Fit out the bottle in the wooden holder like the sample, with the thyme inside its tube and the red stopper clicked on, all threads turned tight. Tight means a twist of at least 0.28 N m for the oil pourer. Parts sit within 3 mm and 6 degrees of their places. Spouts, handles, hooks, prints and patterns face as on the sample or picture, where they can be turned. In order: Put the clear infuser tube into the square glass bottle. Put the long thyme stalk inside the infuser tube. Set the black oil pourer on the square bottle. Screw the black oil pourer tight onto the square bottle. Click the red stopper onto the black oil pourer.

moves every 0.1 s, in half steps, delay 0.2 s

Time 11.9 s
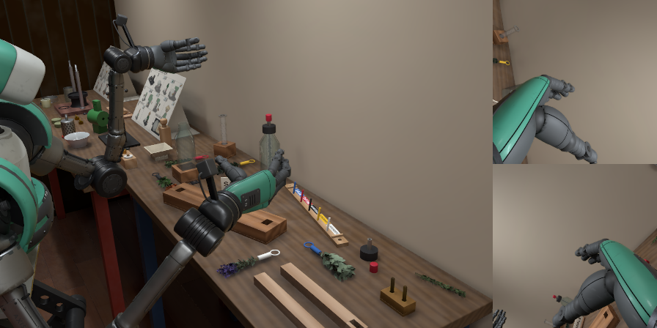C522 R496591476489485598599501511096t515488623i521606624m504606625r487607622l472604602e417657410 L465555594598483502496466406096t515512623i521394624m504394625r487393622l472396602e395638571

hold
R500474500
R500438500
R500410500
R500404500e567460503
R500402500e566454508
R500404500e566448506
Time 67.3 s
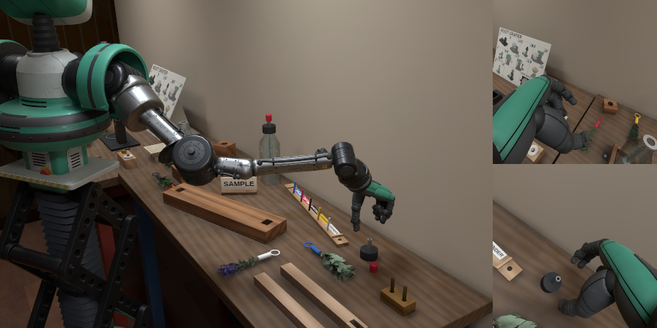C522 R568657524499600501585501552062t515508625i524586625m506586625r490540566l479539560e466607516 L399606688567574495480512403032t515486624i515421626m507457574r490460566l479461559e308636640

hold
hold
hold
R502502500
hold
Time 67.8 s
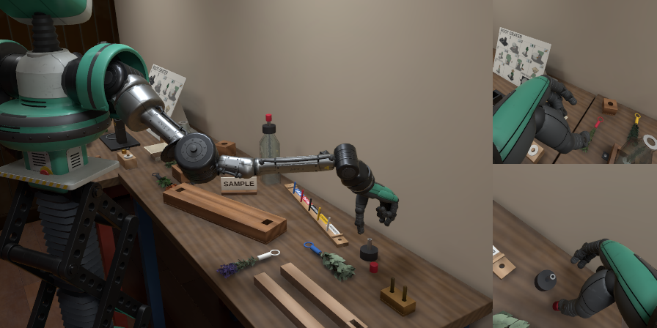C522 R569657523500600500586500552062t515508625i524586625m506586625r490540566l479539560e467606517 L399606688567574495480511403032t515486624i515421626m507457574r490460566l479461559e308636641

R500500502
hold
hold
hold
R500528512
R500556522
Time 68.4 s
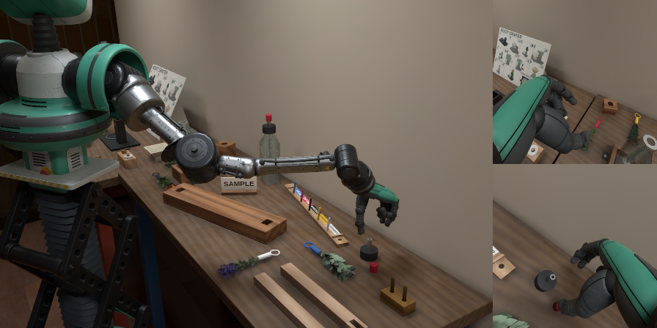C522 R569657523500600500586500552062t515508625i524586625m506586625r490540566l479539560e467606517 L399606688567574495480511403032t515486624i515421626m507457574r490460566l479461559e308636641

R500568524
R501562520498500502500
R500552512
R499542506
R498538500
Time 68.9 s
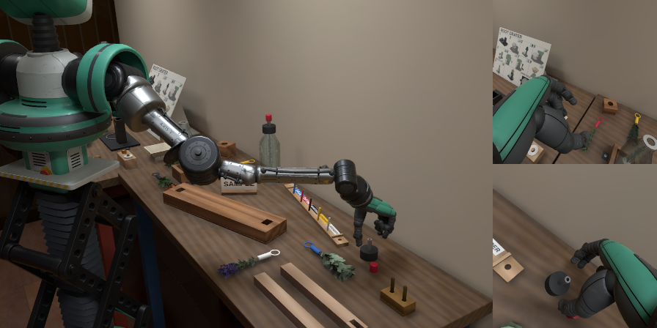C522 R569669528499600499586501552062t515508625i524586625m506586625r490540566l479539560e468610521 L399606688567575495480511403032t515486624i515421626m507457574r490460566l479461559e308636641

R498534500
R500520500
R500508500
hold
hold
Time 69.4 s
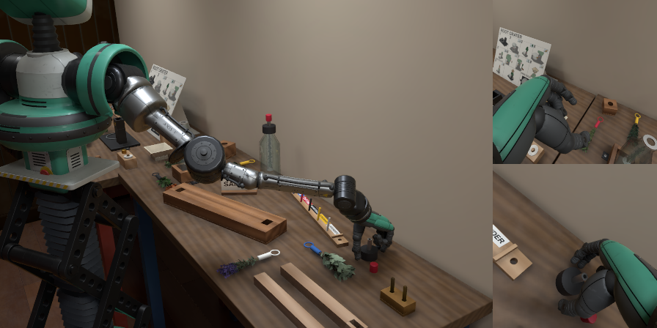C522 R569679528499600499586501552062t515508625i524586625m506586625r490540566l479539560e470611525 L399606688567574495480511403032t515486624i515421626m507457574r490460566l479461559e308636641

hold
hold
hold
R498498498
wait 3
R500496502t500502500i500497500m500497500
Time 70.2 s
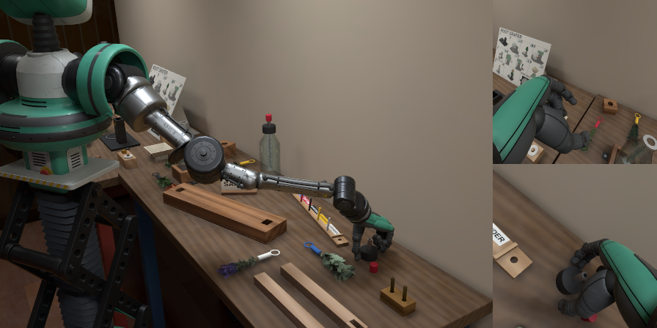C522 R569679528499600499586501552062t515508625i524586625m506586625r490540566l479539560e470611525 L399606688567574495480511403032t515486624i515421626m507457574r490460566l479461559e308636641

R499492504t500504500i500495500m500495500
Ri500495500m500495500
Rt500504500i500495500m500495500
Rt500504500i500495500m500495500
Rt500504500i500495500m500495500
Rt500504500i500495500m500495500
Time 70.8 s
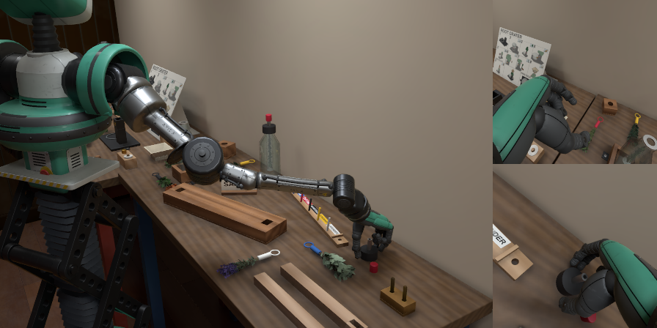C522 R569678529499600499586501552053t515512625i524580625m506580625r490540566l479539560e469611524 L399606688567574495480511403032t515486624i515421626m507457574r490460566l479461559e308636641

Rt500504500i500495500m500495500
Rt500504500i500495500m500495500
Rt500504500i500495500m500495500
Rt500499500i500495500m500500499
Rt500505499i500498500m500498499l500500499
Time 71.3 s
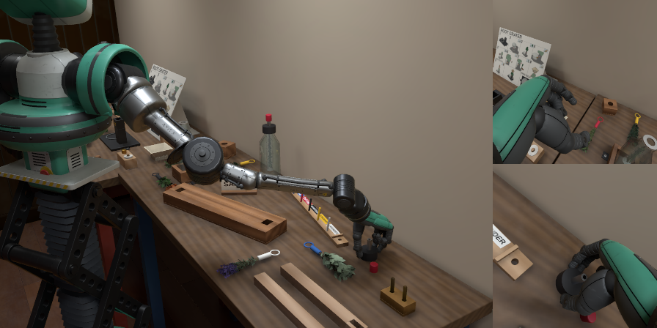C522 R569678529499600499586501552041t515517625i524573625m506573626r490540566l479539560e469611524 L399606688567574495480511403032t515486624i515421626m507457574r490460566l479461559e308636641

R500496500t501514498i499496499m500494498r500500498l501501498 L497500505
R500484500t502523495i499492498m500490497r500500497l501500497 L479500524499498496500
R500470500500498500500t502523495i499490497m500489497l501501497e495492483 L461500545501496494500
R500456500500486500500t502523495i499489498m499488497r500500497e503480483 L451500559501494492500
R498446502500470500500i499489497r500500497l501500497e515470494 L452500556499496494500
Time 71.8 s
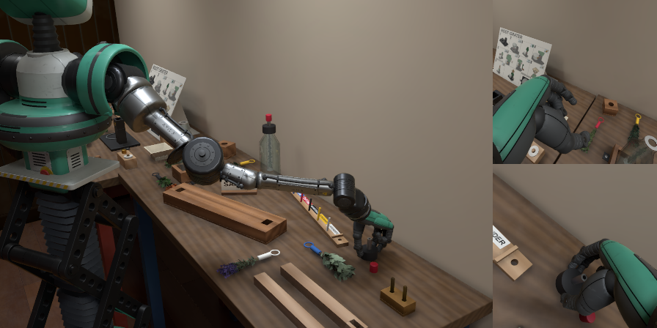C522 R569677529499600499585501552038t515519624i524571626m506572625r490540565l479539558e469611524 L398606690567574495480512403032t515486624i515421626m507457574r490460566l479461559e307636640

R493442509500462500500l500500498 L469498535499498496500
R483446519500462500500m500488496r500500497l500500498 L490500514
R467458534500462500500r500500497l500500498
R453468548502462500500
R444474556500462500500r500501497l500501498
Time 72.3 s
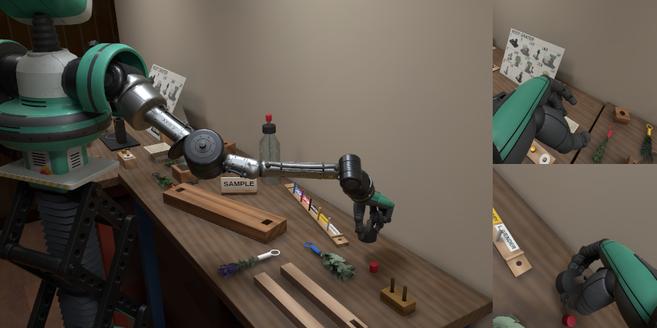C522 R567663531500600499571501571037t515519624i524570625m506571625r490540561l479540555e470606521 L389606701571571497484512402032t515486624i515421626m507457574r490460566l479461559e302635639

R443474560500462502500
R441476562500460502500
R443478562502462502500
R443478560502462502500r499501499l500501499
R443478560500462502500
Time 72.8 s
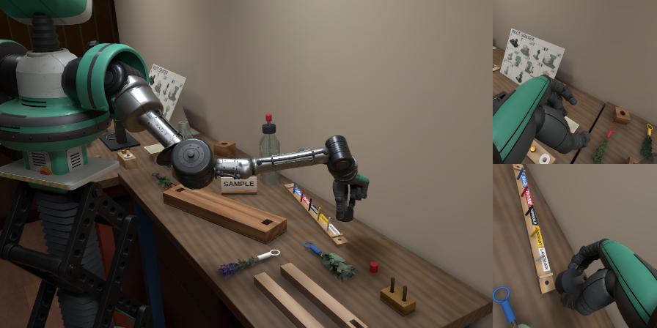C522 R553656545500600498542501591037t515519624i524570625m506571625r491541557l479541552e464610516 L389606701571571497484512402032t515486624i515421626m507457574r490460566l479461559e302635639

R443476562500462502500
R441476562500462502500e495498495
R441478562500462502500
R443478562500462502500
R443478562502462502500
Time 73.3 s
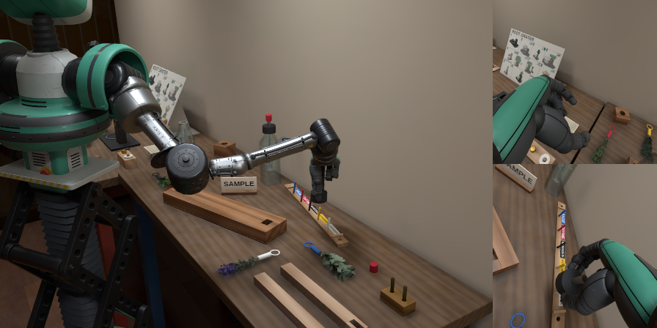C522 R539650560501600499509501600037t515519624i524570625m506571625r490542556l478542551e461612515 L389606701571571497484512402032t515486624i515421626m507457574r490460566l479461559e302635639

R443476562502460502500
R443476560500462502500
R443476562500462500500
R443476562500462500500
R443476560500462502500e522486509
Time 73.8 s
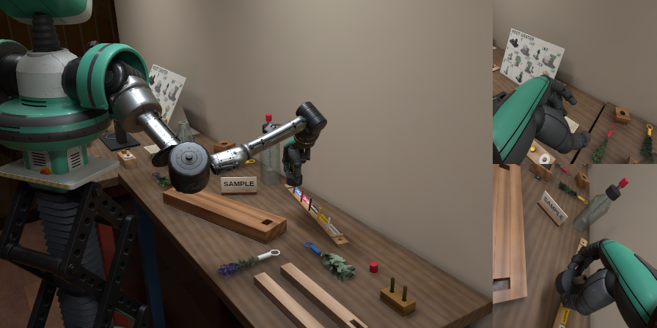C522 R523644576501600499474501596037t515519624i524570625m506571625r490542556l478542551e462611515 L389606701571571497484512402032t515486624i515421626m507457574r490460566l479461559e302635639

R443476560500462502500
R443476560502462502500
R445474561502462502500
R443476562500462500500
R443476562500462500500
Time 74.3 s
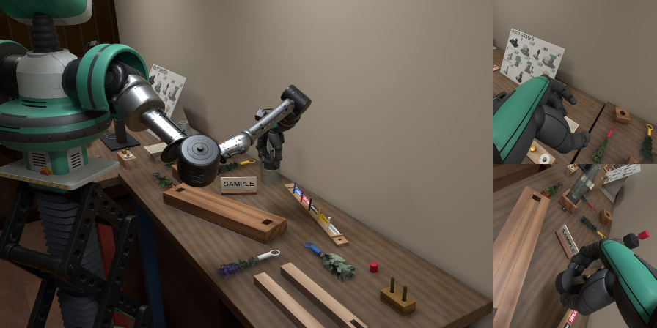C522 R508638592501600499442501582037t515519624i524570625m506571625r490542556l478542551e467608519 L389606701571571497484512402032t515486624i515421626m507457574r490460566l479461559e302635639

R443476560502462502500
R445474560502462502500e542456532
R443474560500462500500
R447476559500464500500
R448478555502466502500
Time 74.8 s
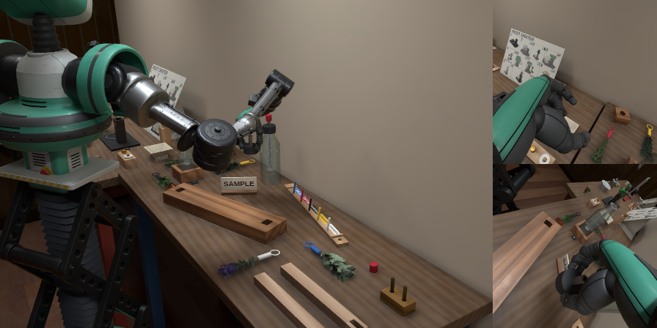C522 R493632608501600499418501557037t515519624i524570625m506571625r490542556l478542551e477600526 L389606701571571497484512402032t515486624i515421626m507457574r490460566l479461559e302635639

R455480550502470502500e527468544
R459482545502474502500e515516556
R459482545502474502500e506542566
R453482550500470502500e503548581
R448478557500464500500e499544595
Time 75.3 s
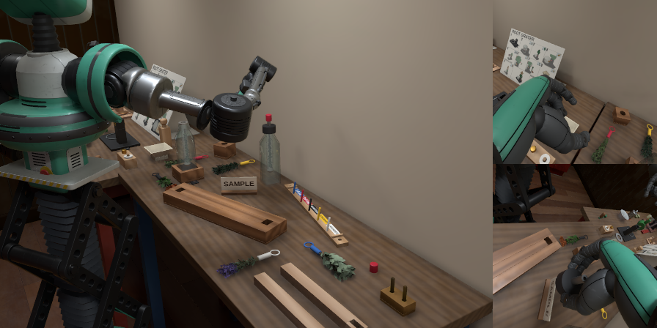C522 R480627621501600499405501530037t515519624i524570625m506571625r490542556l478542551e486591538 L389606701571571497484512402032t515486624i515421626m507457574r490460566l479461559e302635639

R443476562502462500500e498528602
R441474562502462500500e499504597
R441474560500462500500e499488593
R443474560500462500500e496480592
R445474560502462502500e492474590
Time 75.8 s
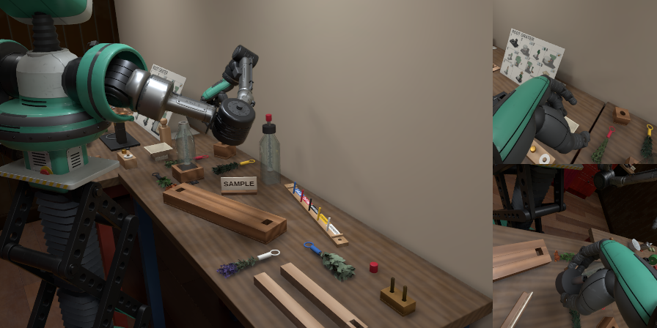C522 R467621636501600500400501498037t515519624i524570625m506571625r490542556l478542551e486599562 L389606701571571497484512402032t515486624i515421626m507457574r490460566l479461559e302635639

R443476560502462502500e486470589
R443476560502464500500e480464590
R443476560500464500500e475456587
R443478560500462500500e469452586
R441484560502462500500e461452583
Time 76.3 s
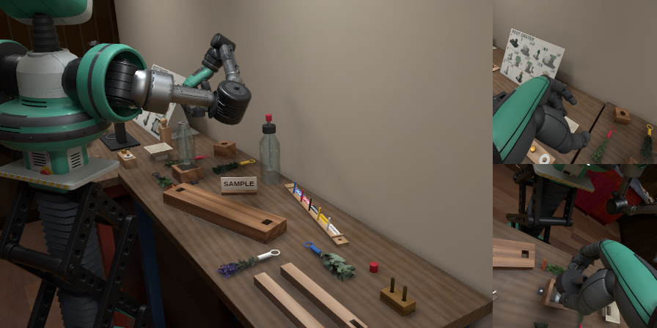C522 R452615651501600501407501464037t515519624i524570625m506571625r490542556l478542551e483592586 L389606701571571497484512402032t515486624i515421626m507457574r490460566l479461559e302635639

R441496560502462502500e454454578
R444508556502464502500e449458575
R465510536500476500500e463474548
R486504514
hold
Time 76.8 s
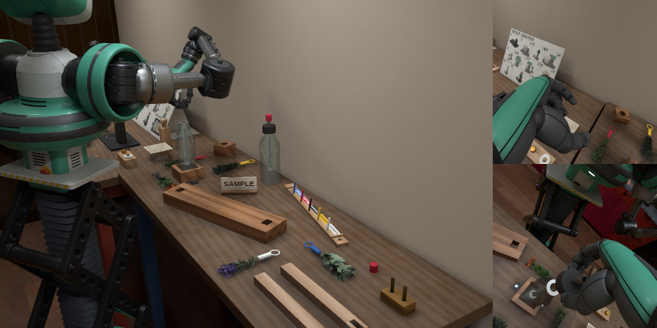C522 R437613667500600501424500435037t515519624i524570625m506571625r490542556l478542551e472580607 L389606701571571497484512402032t515486624i515421626m507457574r490460566l479461559e302635639

hold
R502498498502500500500 L500498498
hold
hold
L498502500
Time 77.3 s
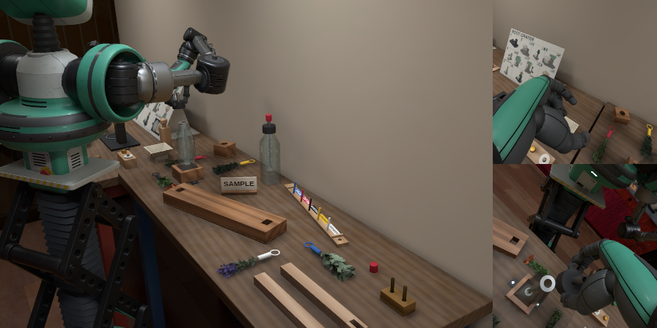C522 R435613669501600501427501432037t515519624i524570625m506571625r490542556l478542551e470579610 L389606700571571497484512402032t515486624i515421626m507457574r490460566l479461559e302635639

hold
hold
L500498500
hold
R502508498498500498500
R505526493493500493500e500494500
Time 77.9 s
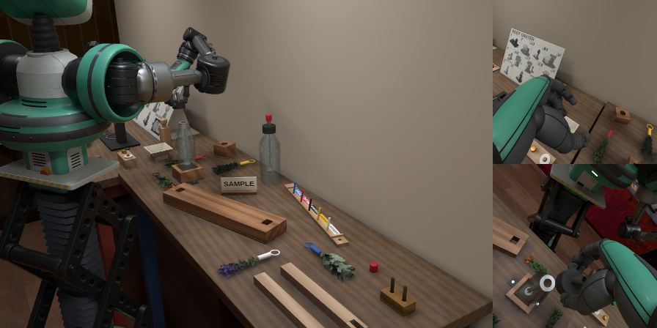C522 R435613669501600501427501432037t515519624i524570625m506571625r490542556l478542551e470579610 L389606701571571497484512402032t515486624i515421626m507457574r490460566l479461559e301635639

R508542489488500490500e500490500
R510544488488500490500e499488504
R509542491491500491500e498492502
R503534495e498496502
R502526498e500498500
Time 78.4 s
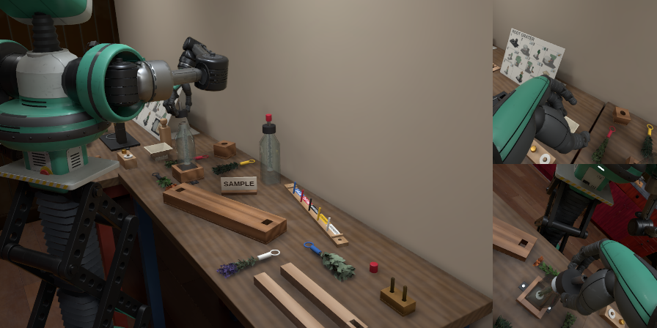C522 R437622666507600493427501432037t515519624i524570625m506571625r490542556l478542551e470577610 L389606701571571497484512402032t515486624i515421626m507457574r490460566l479461559e301635639

R502518498e502494500
R504512497505500503500
R503506495509500509500
R505504493514500512500
R505508495514500514500
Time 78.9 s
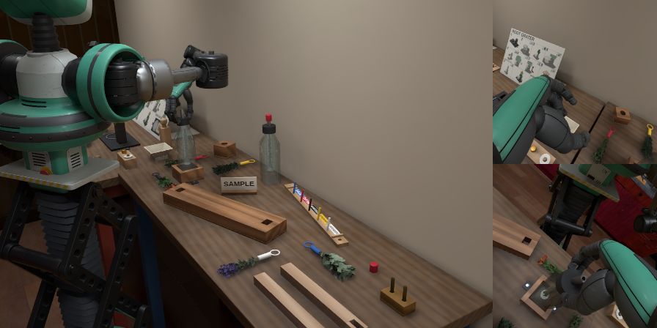C522 R438627666507600494427501432037t515519624i524570625m506571625r490542556l478542551e471576610 L389606701571571497484512402032t515486624i515421626m507457574r490460566l479461559e301635639

R504508497510500511500
hold
hold
hold
hold
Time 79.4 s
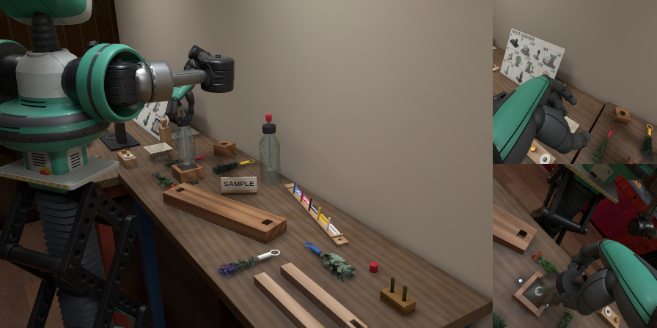C522 R438628665499600503427501432037t515519624i524570625m506571625r490542556l478542551e475578604 L389606700571571497484512402032t515486624i515421626m507457574r490460566l479461559e301635639

hold
R500508500500544500500
R498508500500588500500e543504438
R500508500498608500500i498491499m500487496r500501500e550500421
R500508502498610500500e545500416
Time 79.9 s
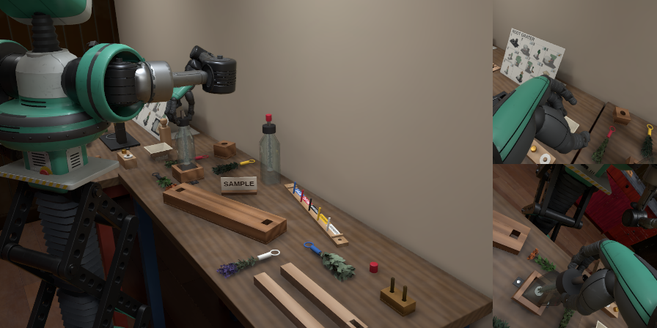C522 R438628665500600503415502448037t515519624i524570625m506571625r490542556l478542551e477578602 L389606701571571497484512402032t515486624i515421626m507457574r490460566l479461559e301635639

R500508502500610500500e539498417
R500508502500610500500e533488418
R502508502500606500500
R503508504500602500500
R503508504500598500500
